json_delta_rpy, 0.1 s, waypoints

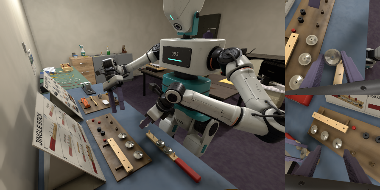R 476 -59 926, 12 58 -81, 34 -78 -51, 58. L 396 73 884, 10 -59 -80, -93 -33 13, 43. Base. Camera 716 539 1283, -50 -76 -40, -83 56 -1

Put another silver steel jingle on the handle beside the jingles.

{"right": {"position": {"x": -6.8, "y": 1.8, "z": -16.5}, "rotation": {"roll": -10.7, "pitch": -5.1, "yaw": 7.1}}, "left": {"position": {"x": -23.0, "y": 19.5, "z": -22.3}, "rotation": {"roll": 13.0, "pitch": -0.6, "yaw": 0.0}, "grip": 0.26}}
